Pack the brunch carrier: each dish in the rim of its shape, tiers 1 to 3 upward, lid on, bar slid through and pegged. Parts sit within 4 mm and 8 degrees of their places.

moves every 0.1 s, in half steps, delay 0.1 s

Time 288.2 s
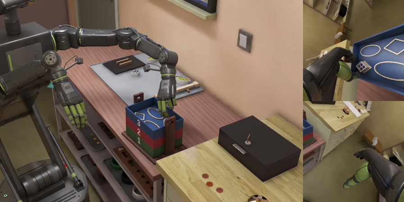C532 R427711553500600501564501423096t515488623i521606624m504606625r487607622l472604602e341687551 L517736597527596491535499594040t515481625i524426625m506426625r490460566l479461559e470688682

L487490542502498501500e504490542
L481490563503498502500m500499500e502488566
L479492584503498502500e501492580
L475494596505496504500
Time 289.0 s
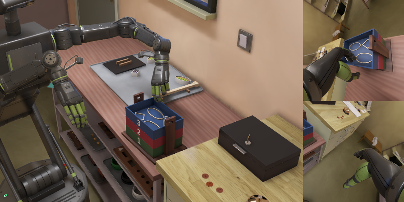C532 R427711553500600501564501423096t515488623i521606624m504606625r487607622l472604602e341687551 L509734627523597496532497595044t515483625i524424625m506423625r490460566l478461560e468687714

L474504600505496506500
L474510600505498506500
L474516600505498504500
L475520598505496504500
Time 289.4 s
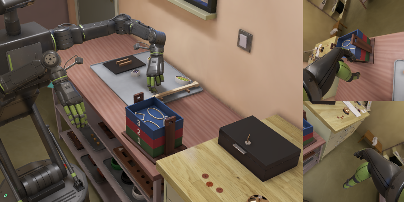C532 R427711553500600501564501423096t515488623i521606624m504606625r487607622l472604602e341687551 L503735650520598499529495595044t515483625i524424625m506423625r490460566l478461560e460691732

L474524597505496506500
L474524597505498506500
L474524597505498504500e448520554
L474524597505496504500e446522550
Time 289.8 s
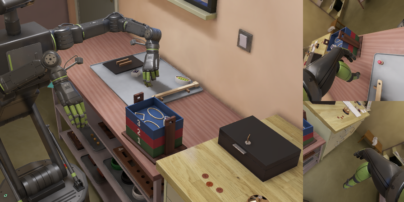C532 R427711553500600501564501423096t515488623i521606624m504606625r487607622l472604602e341687551 L498741672516599503527493596044t515483625i524424625m506423625r490460566l478461560e449694747

L475524598505496506500e444524546
L475524598504496505500e446518540
L474526597505496504500
L474524597506498505500
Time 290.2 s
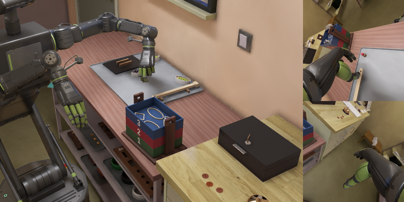C532 R427711553500600501564501423096t515488623i521606624m504606625r487607622l472604602e341687551 L492747694513599506525491596044t515483625i524424625m506423625r490460566l478461560e437699758

L475522598506498505500
L475524598505496504500
L474524597504496505500
L474526597504496505500e458510517
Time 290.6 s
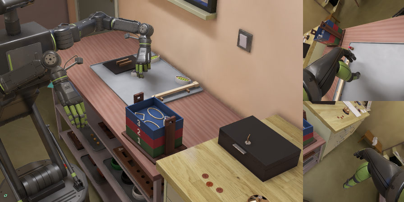C532 R427711553500600501564501423096t515488623i521606624m504606625r487607622l472604602e341687551 L486753716510599510523488597044t515483625i524424625m506423625r490460566l478461560e424701765

L475524598505496504500e461512513
L477524597505496504500
L475524593506496505500
L476522587
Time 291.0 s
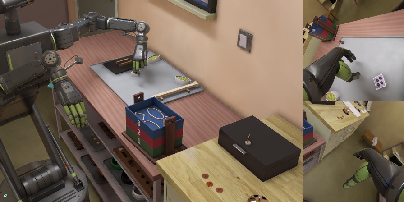C532 R427711554500600501564501423096t515488623i521606624m504606625r487607622l472604602e341687551 L481758738506599513520486597044t515483625i524424625m506423625r490460566l478461560e415702769

L482516569503498502500
L485512551502498504500
L492506531503498502500
L498500513
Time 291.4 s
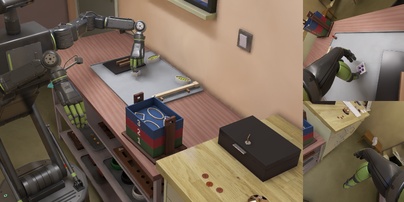C532 R427711554500600501564501423096t515488623i521606624m504606625r487607622l472604602e341687551 L476763754503599515519485597044t515483625i524424625m506423625r490460566l478461560e411702770

L498498503
hold
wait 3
L500498497
L501498496
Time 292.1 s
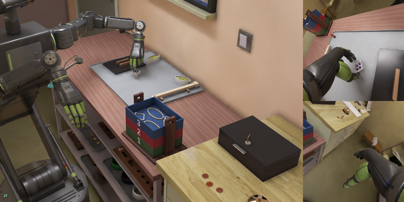C532 R427711554500600501564501423096t515488623i521606624m504606625r487607622l472604602e341687551 L476763756502599516519484597044t515483625i524424625m506423625r490460566l478461560e410702770

hold
L500498497
hold
hold
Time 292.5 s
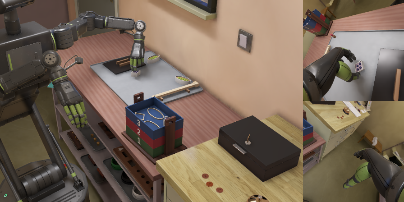C532 R427711554500600501564501423096t515488623i521606624m504606625r487607622l472604602e341687551 L476763755502599516519484597044t515483625i524424625m506423625r490460566l478461560e411702770

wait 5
L498504499
L498514499
L498524499
L498530499
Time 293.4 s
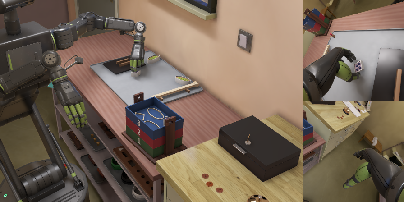C532 R427711554500600501564501423096t515488623i521606624m504606625r487607622l472604602e341687551 L476766755502599516519484597044t515483625i524424625m506423625r490460566l478461560e411702770

L498532499
L498528499
L498518499
L497510500
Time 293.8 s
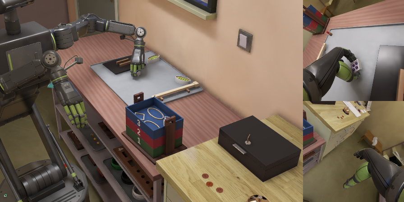C532 R427711554500600501564501423096t515488623i521606624m504606625r487607622l472604602e341687551 L476773755502599516519484597044t515483625i524424625m506423625r490460566l478461560e412705769

hold
hold
hold
Lt500494500i500505500m500505500
hold
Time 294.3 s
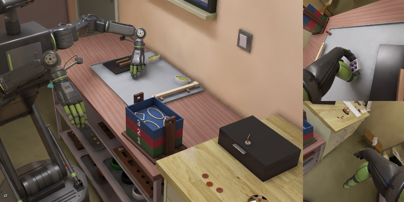C532 R427711554500600501564501423096t515488623i521606624m504606625r487607622l472604602e341687551 L476774756502599516519483597044t515483625i524424625m506423625r490460566l478461560e412705769

Lm500505500
Lt500496500i500504500m500505500
Lt500496500i500504500m500505500
Lt500501500i500504500m500501500
Lt500496499i499501500m500501499
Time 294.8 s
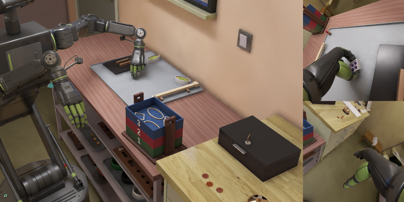C532 R427711554500600501564501423096t515488623i521606624m504606625r487607622l472604602e341687551 L476774756502599516519484597032t515477625i524430625m506430626r490460566l478461560e412705769

Lt500490497i499502499m500504498r500500498l501500498
Lt501484496i499504499m500506498r500500497
Li499506499m500507498l501500497
Lr500500497l501500497
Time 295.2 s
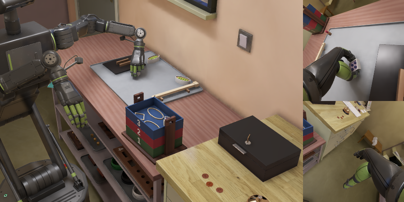C532 R427711554500600501564501423096t515488623i521606624m504606625r487607622l472604602e341687551 L476774756502599516519483597030t515475624i523430625m506430625r490460564l479461558e412705769

L500498497i499507499r500500497
Ll500500498
Lr500500497l500500498
hold
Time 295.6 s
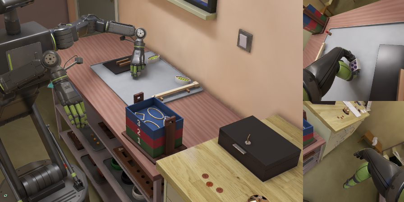C532 R427711554500600501564501423096t515488623i521606624m504606625r487607622l472604602e341687551 L476774755502599516519483597030t515475624i523430626m506430625r490460561l479461555e412705769

L501494498i500506498r500499497l500499498
L502484497
L509476487500496500500
L524468473500492500500r500499498l500499498
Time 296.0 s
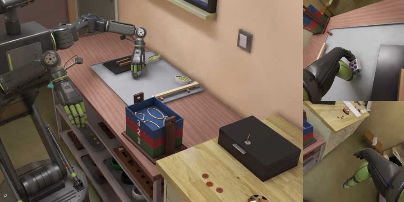C532 R427711554500600501564501423096t515488623i521606624m504606625r487607622l472604602e341687551 L477772755502599516518484597030t515475624i524430625m506430625r490459558l479460553e412705769

L541466458500488500500
L555470441500482500500
L567472432501480498500r499499499l500499499e554498480
L569474429501478498500e558502475
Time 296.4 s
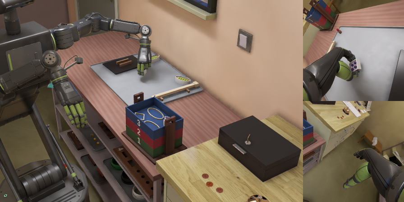C532 R427711554500600501564501423096t515488623i521606624m504606625r487607622l472604602e341687551 L487766745501599517508483598030t515475624i524430625m506430625r490458556l478459551e419703767

L567476428498476499500e556492474
L567476425500476497500e558486471
L564476425501476498500e559488466
L564474423501476498500
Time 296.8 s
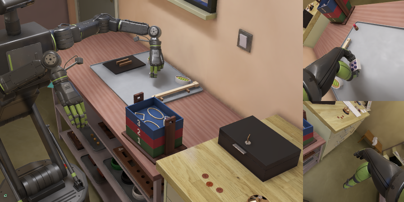C532 R427711553500600501564501423096t515488623i521606624m504606625r487607622l472604602e341688551 L503761729498599517490483598030t515475624i524430625m506430625r490458556l478458551e431701761

L562476422501476498500
L559476422500474497500
L556474420500474497500
L551470416501474498500
